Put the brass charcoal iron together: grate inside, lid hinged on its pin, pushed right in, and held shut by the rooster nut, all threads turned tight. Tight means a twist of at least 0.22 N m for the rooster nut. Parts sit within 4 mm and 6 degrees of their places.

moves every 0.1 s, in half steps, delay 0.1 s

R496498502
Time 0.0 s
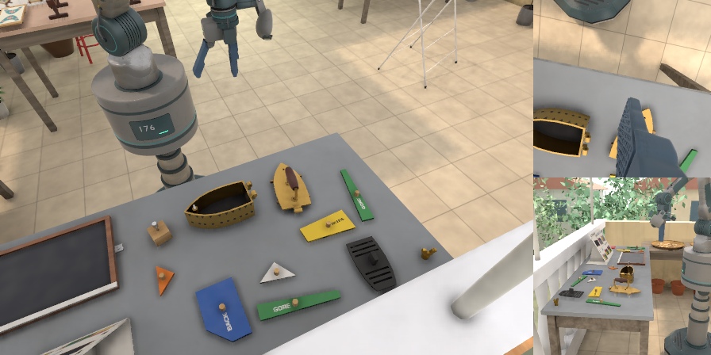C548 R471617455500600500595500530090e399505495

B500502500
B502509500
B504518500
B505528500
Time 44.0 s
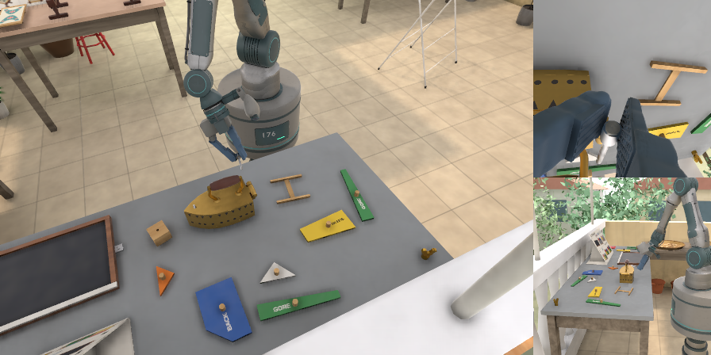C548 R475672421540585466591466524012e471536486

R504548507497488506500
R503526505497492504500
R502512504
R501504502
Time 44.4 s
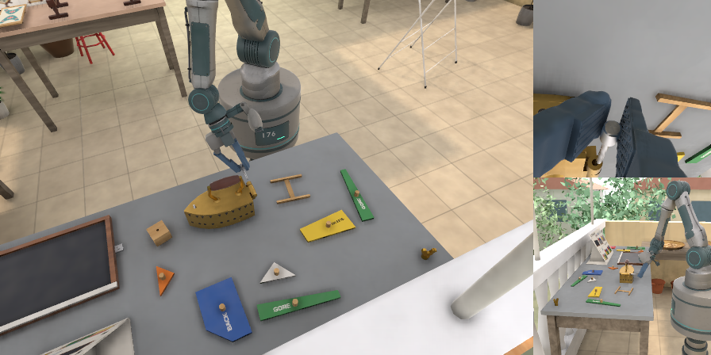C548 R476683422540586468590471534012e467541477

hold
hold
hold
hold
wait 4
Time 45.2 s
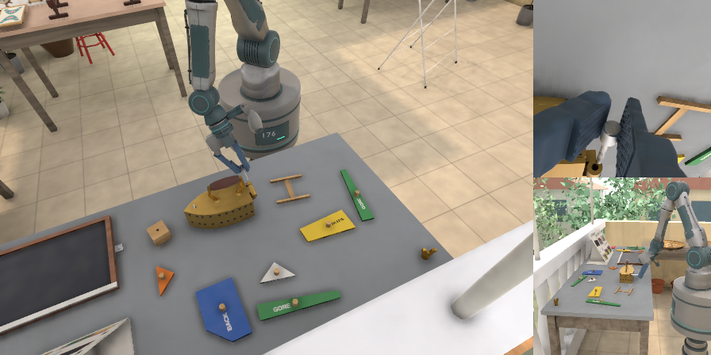C548 R476684422540586468589471534012e467542476

hold
R502498499
R502498495
R503498492
R503498492
R504498491
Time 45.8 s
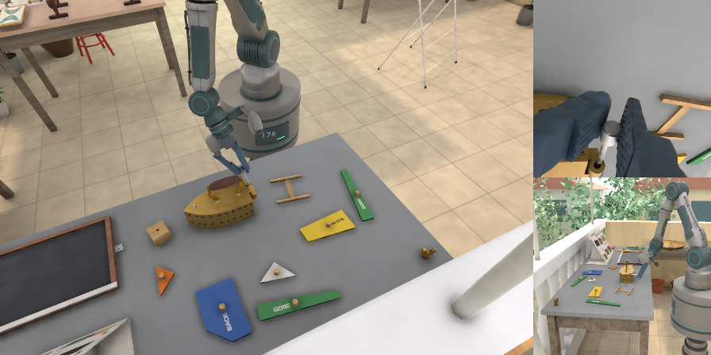C548 R476684420540586468589471534012e467542475

R505498493
R505498493
R505496493
R504496491
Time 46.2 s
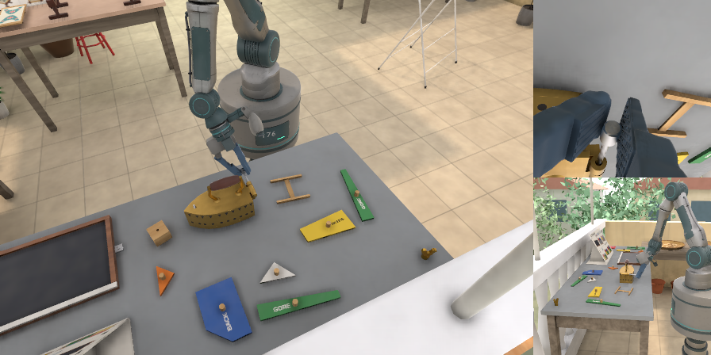C548 R477684418540586468589471534012e467542474

R504498491
R505498493
R505498493
R505498493
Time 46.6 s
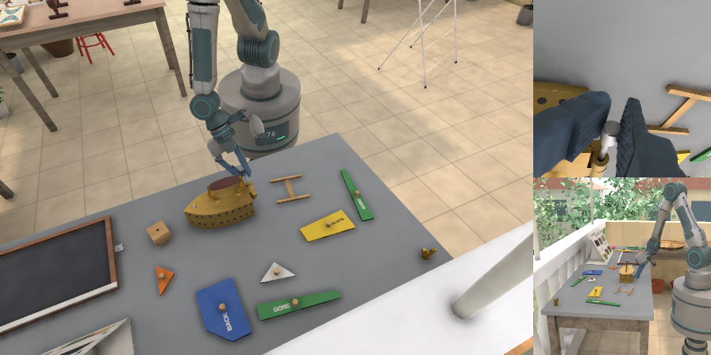C548 R478684416540586468589471534012e468543473

R504498495
R503496496
R503496496
hold
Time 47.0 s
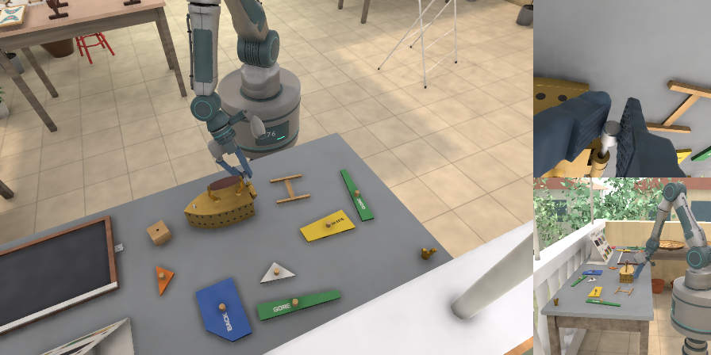C548 R478684415540586468589471534011e468543472

R502498499
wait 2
R501498502500500500510
R501498502500500500507
hold
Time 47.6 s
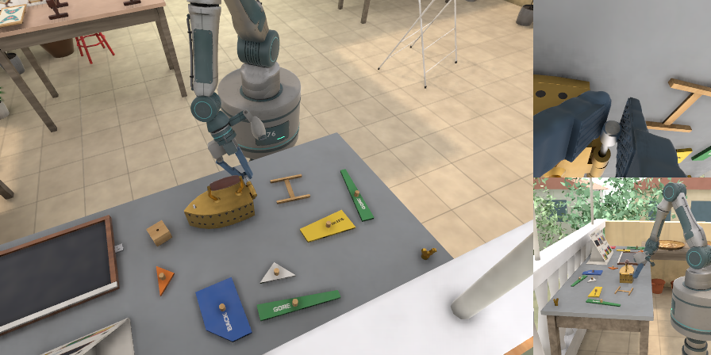C548 R478684414540586468589471534011e468543472

hold
hold
hold
R498496517
R495494530498500501481
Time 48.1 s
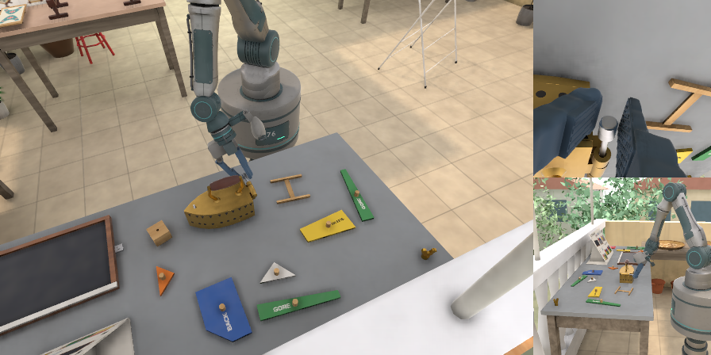C548 R478684414540586468589471534019e468543472

R484492535
R477492530
R474494516
R479496502
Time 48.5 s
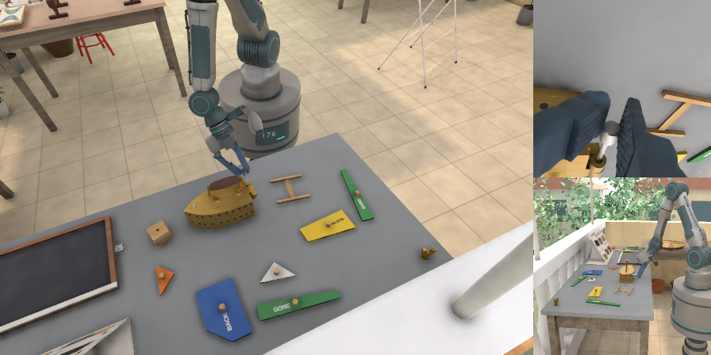C548 R475683420540586468589471534012e467542475

R487498497
R495498498500500500500
hold
hold
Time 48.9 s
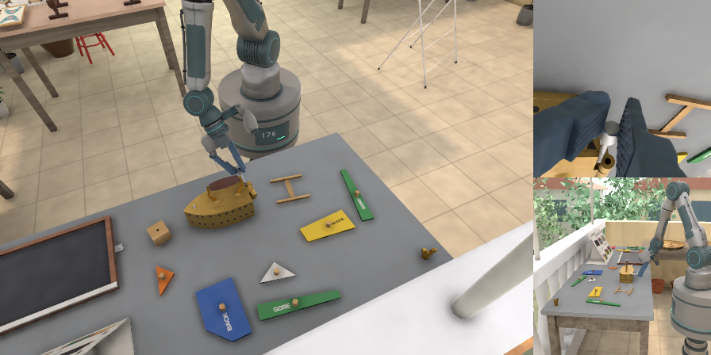C548 R473683420541586468589471535012e465542476

hold
R500496496
R503496492
R503496487
R503496487
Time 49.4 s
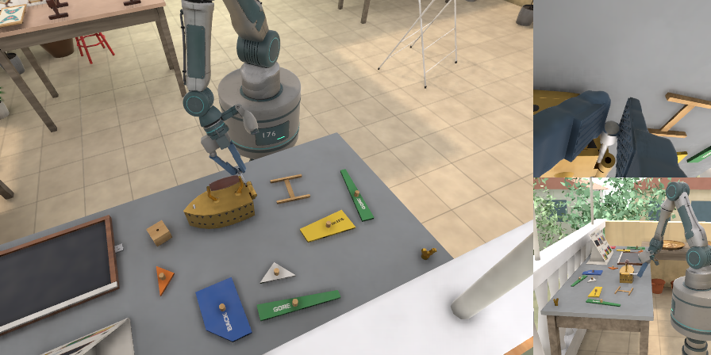C548 R473683419541586468589471535012e465542475

R503496487
R503496487
R503496489
R503496487
